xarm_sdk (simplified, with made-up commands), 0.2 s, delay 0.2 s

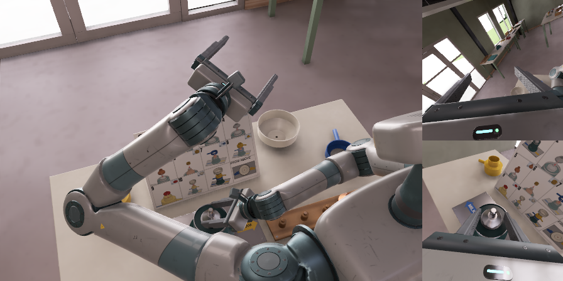R 499 159 925, 54 47 -70, 65 -76 -1, 68. L 506 54 1521, 61 -77 -21, -76 -49 -41, 128. Camera -117 435 2130, 58 -26 -77, -43 -90 -2
right.set_servo_cartesian([499.4, 159.5, 925.3, -179.3, -45.5, 39.7])
right.set_gripper_position(450)
left.set_servo_cartesian([506.3, 54.2, 1520.6, -116.4, -62.5, -117.9])
left.set_gripper_position(850)

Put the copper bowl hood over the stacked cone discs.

right.set_servo_cartesian([492.9, 133.9, 976.8, -179.3, -46.1, 35.3])
left.set_servo_cartesian([506.3, 54.4, 1520.6, -116.3, -62.4, -117.9])
